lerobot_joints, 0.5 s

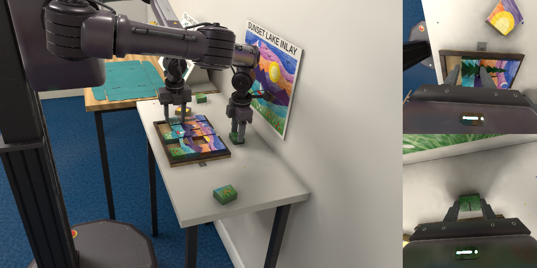R joints 82 8 -108 58 -70 3 146, 559 -55 829, 0 0 -100, -7 -100 0, 50. L joints 90 26 -117 112 -65 -10 -99, 370 85 844, 0 0 -100, 100 -5 0, 48. Torso joints 758. Base. Camera 91 -945 1445, 30 79 -53, 94 -33 4
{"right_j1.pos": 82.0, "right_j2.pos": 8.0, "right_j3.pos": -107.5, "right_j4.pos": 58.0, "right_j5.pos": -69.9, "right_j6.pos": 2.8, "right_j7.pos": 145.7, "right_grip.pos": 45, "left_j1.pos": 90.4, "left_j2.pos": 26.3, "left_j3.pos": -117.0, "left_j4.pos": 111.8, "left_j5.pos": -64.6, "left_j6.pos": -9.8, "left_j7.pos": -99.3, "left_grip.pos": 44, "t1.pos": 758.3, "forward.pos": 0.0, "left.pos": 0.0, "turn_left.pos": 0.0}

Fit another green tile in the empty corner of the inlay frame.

{"right_j1.pos": 87.6, "right_j2.pos": 10.3, "right_j3.pos": -106.5, "right_j4.pos": 63.9, "right_j5.pos": -73.5, "right_j6.pos": 5.0, "right_j7.pos": 142.4, "right_grip.pos": 36, "left_j1.pos": 93.0, "left_j2.pos": 29.0, "left_j3.pos": -115.8, "left_j4.pos": 113.3, "left_j5.pos": -66.3, "left_j6.pos": -7.3, "left_j7.pos": -100.4, "left_grip.pos": 51, "t1.pos": 758.7, "forward.pos": 0.0, "left.pos": -0.1, "turn_left.pos": 0.0}
